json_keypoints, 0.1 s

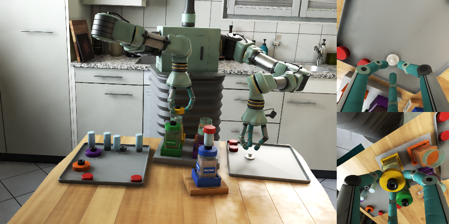R 348 -109 170, 0 0 -100, 95 32 0, 51, tips 0 -34 146, 29 17 146, -29 17 146. L 483 153 59, 1 0 -100, 71 70 0, 25, tips 0 21 146, 18 -10 147, -18 -10 146. Base. Camera 1587 -380 525, -94 18 -28, 18 98 4
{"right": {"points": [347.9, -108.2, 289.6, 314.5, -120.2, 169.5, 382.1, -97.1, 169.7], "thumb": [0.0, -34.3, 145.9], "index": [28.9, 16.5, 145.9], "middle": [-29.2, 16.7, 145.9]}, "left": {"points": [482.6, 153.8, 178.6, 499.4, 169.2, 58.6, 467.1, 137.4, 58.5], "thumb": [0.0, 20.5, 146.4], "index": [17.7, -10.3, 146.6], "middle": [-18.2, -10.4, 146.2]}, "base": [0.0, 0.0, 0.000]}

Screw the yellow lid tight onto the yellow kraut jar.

{"right": {"points": [347.4, -107.5, 270.2, 326.8, -126.4, 150.2, 368.6, -89.3, 150.2], "thumb": [0.0, -19.3, 140.9], "index": [8.8, 5.5, 137.9], "middle": [-9.3, 6.5, 137.9]}, "left": {"points": [482.6, 153.8, 178.6, 499.4, 169.4, 58.6, 467.1, 137.5, 58.5], "thumb": [0.0, 20.6, 146.4], "index": [17.9, -10.3, 146.6], "middle": [-18.4, -10.4, 146.2]}, "base": [0.1, 0.0, 0.000]}
